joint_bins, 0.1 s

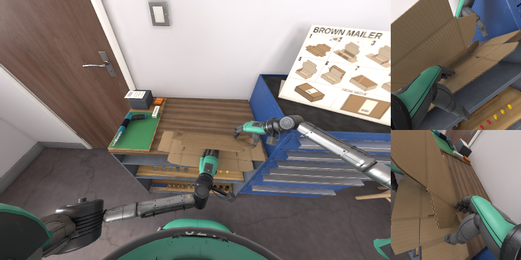R joints 39 56 -51 95 81 -47 -29, 494 -211 833, 1 4 -100, 62 78 3, 74, tips 15 2 125, 21 92 124, 4 92 125, -12 93 122, -28 94 108. L joints 24 20 -79 94 -50 -59 95, 408 -68 757, 52 -16 -84, -83 15 -54, 96, tips 15 12 123, 22 -108 123, 4 -112 124, -12 -109 121, -28 -104 102. Torso joints 298. Base. Head 3 45. Camera 107 5 1350, 65 4 -76, 5 -100 0

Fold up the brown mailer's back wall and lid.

128 128 128 128 127 127 129 197 128 128 128 128 128 128 128 128 128 128 128 128 128 128 128 128 128 128 128 128 128 128 245 128 128 128 128 128 128 128 129 128 128 128 128 128 128 128 128 128 128 128 128 128
